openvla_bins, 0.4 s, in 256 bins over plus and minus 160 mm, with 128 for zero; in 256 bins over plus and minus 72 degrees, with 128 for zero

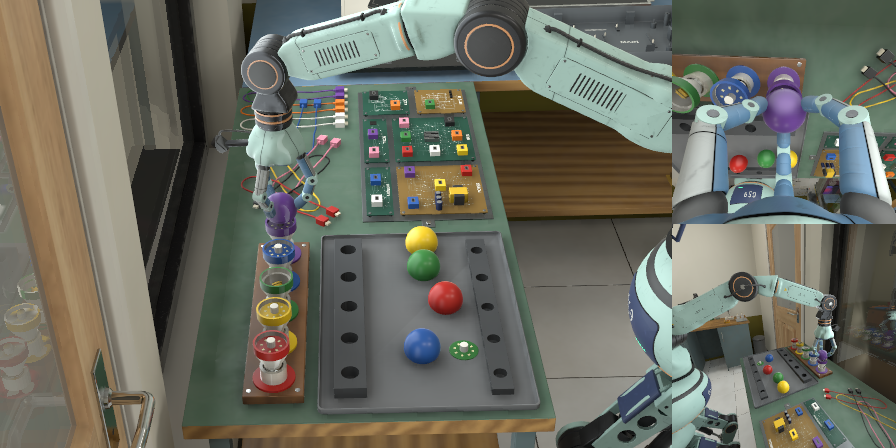R -94 -38 1728, 3 82 57, 47 -51 72, 44, tips 0 -29 146, 26 15 146, -27 15 146. Base. Camera 1061, -3 -83 -56

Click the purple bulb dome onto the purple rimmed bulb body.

127 137 134 128 128 128 52 128 128 128 128 128 128 128 128 128 128 128 128
